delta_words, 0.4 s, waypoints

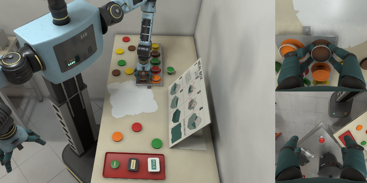R -392 761 367, 0 100 0, 66 0 75, 112, tips 19 -66 131, 19 66 131, -19 66 131, -19 -66 131. L 39 1096 1045, 0 100 0, -100 0 4, 34, tips 19 25 131, 19 -25 131, -19 -26 131, -19 26 131. Base. Camera 1134, 0 76 64, 100 0 0

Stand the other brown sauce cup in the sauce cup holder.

R near 1 L right 1 up 10 ccw 1 open 24t500516500i500484500m500484500r500516500 B500500500
